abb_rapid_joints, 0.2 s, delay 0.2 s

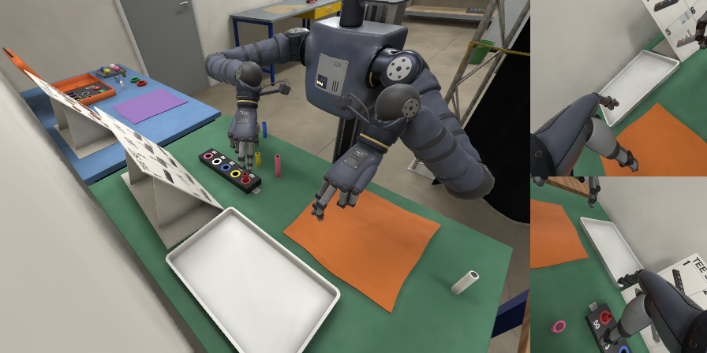R joints 85 20 -78 105 -118 74 -135, 507 61 958, 0 0 -100, 76 65 0, 96, tips 15 -12 123, 23 102 125, 6 106 125, -10 40 66, -22 39 60. L joints 32 56 -2 124 58 -102 29, 474 350 987, 0 0 -100, -100 0 0, 96, tips 15 12 123, 23 -106 124, 6 -106 125, -10 -40 67, -22 -39 62. Torso joints 619. Base. Camera 794 553 1401, -40 -61 -68, -80 60 -6
T_ROB_R: MoveAbsJ [85.0,20.1,-78.3,105.0,-117.8,73.9,-135.3], vmax, fine, tool0;
T_ROB_R: g_MoveTo 96.0;
T_ROB_R: Set_thumb [15.1,-12.3,122.9];
T_ROB_R: Set_index [23.3,102.3,125.4];
T_ROB_R: Set_middle [6.1,106.2,125.4];
T_ROB_R: Set_ring [-9.8,40.5,66.1];
T_ROB_R: Set_little [-21.6,38.8,59.9];
T_ROB_L: MoveAbsJ [31.7,56.2,-1.6,123.9,57.6,-102.4,29.2], vmax, fine, tool0;
T_ROB_L: g_MoveTo 96.0;
T_ROB_L: Set_thumb [15.1,12.3,123.0];
T_ROB_L: Set_index [23.2,-105.5,124.3];
T_ROB_L: Set_middle [5.9,-106.2,125.3];
T_ROB_L: Set_ring [-10.1,-40.3,67.2];
T_ROB_L: Set_little [-21.6,-38.6,61.7];
Set_torso [618.5];
Set_base [0.0,0.0,0.0];

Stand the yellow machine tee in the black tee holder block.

T_ROB_R: MoveAbsJ [84.0,23.6,-78.7,110.9,-119.5,75.0,-131.5], vmax, fine, tool0;
T_ROB_R: g_MoveTo 73.3;
T_ROB_R: Set_thumb [15.0,3.6,124.8];
T_ROB_R: Set_index [24.2,90.5,125.9];
T_ROB_R: Set_middle [6.1,91.6,125.4];
T_ROB_R: Set_ring [-9.9,40.5,66.3];
T_ROB_R: Set_little [-21.4,38.8,59.9];
T_ROB_L: MoveAbsJ [31.7,56.2,-1.6,124.0,57.6,-102.4,29.3], vmax, fine, tool0;
T_ROB_L: Set_thumb [15.0,12.0,123.1];
T_ROB_L: Set_index [23.1,-105.7,124.2];
T_ROB_L: Set_middle [6.0,-106.2,125.3];
T_ROB_L: Set_ring [-10.3,-40.1,65.7];
T_ROB_L: Set_little [-20.6,-38.6,59.7];
